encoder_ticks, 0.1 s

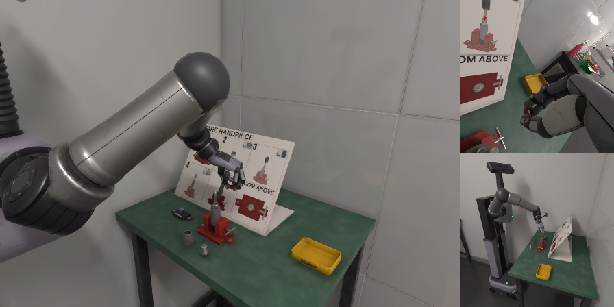R joints 136 31 42 115 82 81 -42, 498 -157 173, 15 1 -99, 45 -89 6, 8, tips 12 27 104, 20 47 106, 5 47 105, -8 35 48. Torso joints 787. Camera -43 -605 509, 72 61 -32, 65 -76 1
3590,2401,2530,3355,2985,2967,1570,8,12,27,104,20,47,106,5,47,105,-8,35,48,787

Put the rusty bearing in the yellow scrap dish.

3573,2417,2497,3314,2970,3012,1736,0,13,36,102,19,40,104,5,45,104,-8,36,47,787
